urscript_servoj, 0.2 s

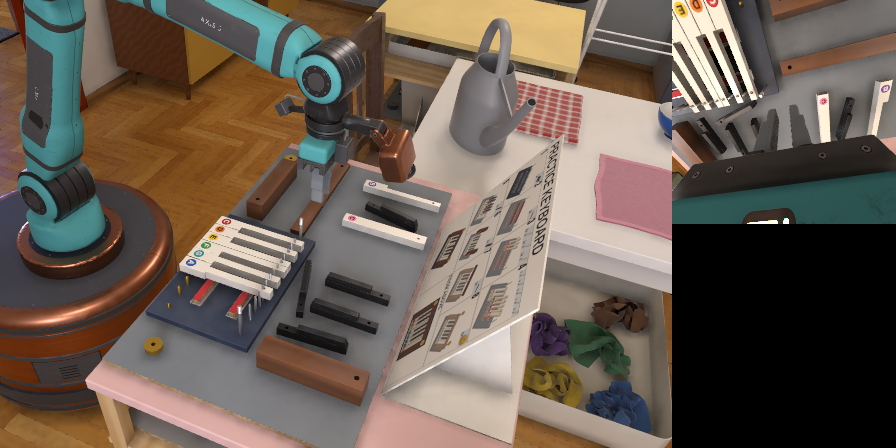R joints 0 13 87 0 80 -7, 790 2 131, 0 -1 -100, -13 99 -1, 17. Camera 1153 -713 731, -32 70 -64, 88 47 8
servoj([-0.0052, 0.2292, 1.5153, -0.0064, 1.3980, -0.1202])
rq_move(216)

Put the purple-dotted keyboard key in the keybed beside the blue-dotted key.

servoj([-0.1144, 0.2917, 1.4378, 0.0006, 1.4103, -0.0121])
